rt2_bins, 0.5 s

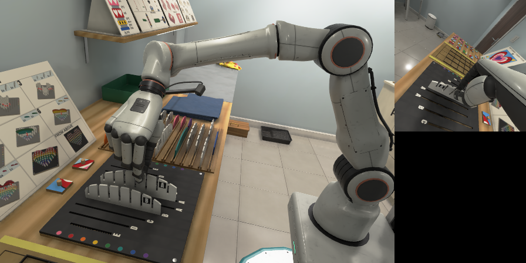R 618 203 923, 0 10 -100, 2 100 10, 0, tips 21 57 176, 23 77 178, 9 64 89, -15 60 79, -31 60 72. Base. Camera 407 641 1302, 17 -87 -46, -96 -25 12

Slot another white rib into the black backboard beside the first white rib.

0 129 127 110 127 130 126 255 128 128 128 128 128 128 128 128 128 128 128 128 128 128 128 128 128 128
